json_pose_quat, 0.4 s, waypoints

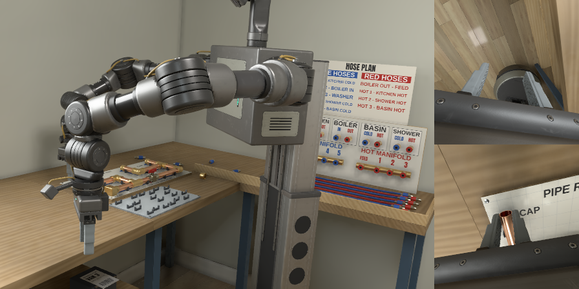R 542 -478 26, 0 0 -100, -80 -60 0, 20. L 580 278 92, 0 0 -100, 2 -100 0, 60. Base. Camera 697 1273 542, -38 -90 -20, -92 38 7
{"right": {"position": [0.542, -0.478, 0.026], "rotation": [0.001, 0.893, -0.449, -0.001], "gripper": 0.020}, "left": {"position": [0.580, 0.278, 0.092], "rotation": [0.000, 1.000, 0.011, 0.001], "gripper": 0.060}, "base": [0.000, 0.000, 0.000]}

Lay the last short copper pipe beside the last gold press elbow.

{"right": {"position": [0.536, -0.469, 0.024], "rotation": [0.001, 0.893, -0.449, 0.000], "gripper": 0.000}, "left": {"rotation": [0.000, 1.000, 0.011, 0.000]}}
